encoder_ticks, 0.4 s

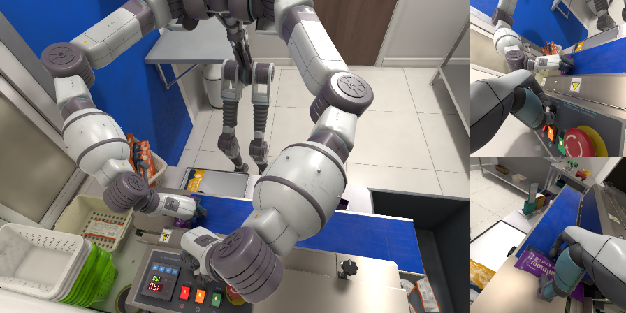R joints 110 19 -111 74 -54 56 124, 727 56 152, -11 -15 -98, -16 98 -13, 34, tips 25 19 141, 24 91 137, 9 56 79. L joints 99 34 -69 54 -64 83 67, 898 212 304, 36 -23 -90, 52 86 -1, 5, tips 22 -40 153, 24 -75 155, 9 -55 79. Torso joints 494. Base. Camera 985 414 916, -55 -29 -79, -32 94 -12
3305,2264,788,2888,1434,2689,3454,34,25,19,141,24,91,137,9,56,79,3177,2436,1266,2665,1322,2996,2816,5,22,-40,153,24,-75,155,9,-55,79,494,0,0,2048

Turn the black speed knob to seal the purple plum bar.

3303,2252,795,2887,1439,2682,3460,35,25,18,143,24,92,140,9,56,78,3178,2439,1265,2673,1320,2995,2822,0,23,-59,146,28,-55,147,9,-55,79,494,0,0,2048
